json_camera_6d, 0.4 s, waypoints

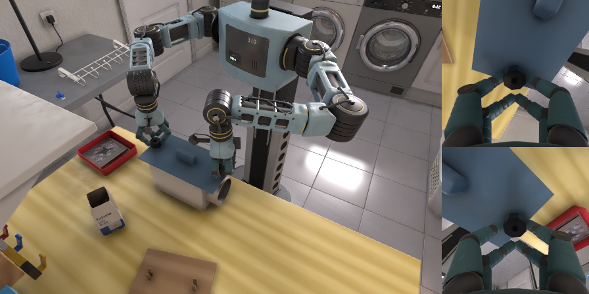R -216 -30 905, -1 66 75, -99 10 -11, 27, tips 18 -22 131, 19 21 131, -19 6 126, -19 -7 126. L 14 66 802, 9 73 68, 17 -69 71, 27, tips 19 20 130, 19 -23 131, -19 -6 126, -19 6 126. Base. Camera 756, -1 -72 -69
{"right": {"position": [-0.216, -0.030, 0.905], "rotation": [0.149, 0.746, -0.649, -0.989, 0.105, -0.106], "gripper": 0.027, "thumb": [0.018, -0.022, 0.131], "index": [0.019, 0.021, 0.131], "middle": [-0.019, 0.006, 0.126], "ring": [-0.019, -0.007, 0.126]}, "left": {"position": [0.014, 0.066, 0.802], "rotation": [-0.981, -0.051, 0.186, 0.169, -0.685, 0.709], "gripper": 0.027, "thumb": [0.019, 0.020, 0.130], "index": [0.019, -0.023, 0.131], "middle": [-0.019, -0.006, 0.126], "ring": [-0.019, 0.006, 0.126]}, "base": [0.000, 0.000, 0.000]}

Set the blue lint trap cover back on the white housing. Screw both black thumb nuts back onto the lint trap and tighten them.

{"right": {"position": [-0.199, -0.025, 0.899], "rotation": [-0.815, 0.462, -0.350, -0.575, -0.568, 0.588], "gripper": 0.013, "thumb": [0.019, -0.013, 0.129], "index": [0.019, 0.007, 0.126], "middle": [-0.019, 0.008, 0.127], "ring": [-0.019, -0.009, 0.128]}, "left": {"position": [0.002, 0.076, 0.792], "rotation": [-0.283, -0.597, 0.751, 0.958, -0.202, 0.201], "gripper": 0.012, "thumb": [0.019, 0.014, 0.130], "index": [0.019, -0.012, 0.128], "middle": [-0.019, -0.011, 0.129], "ring": [-0.019, 0.011, 0.129]}, "base": [0.000, 0.000, 0.000]}
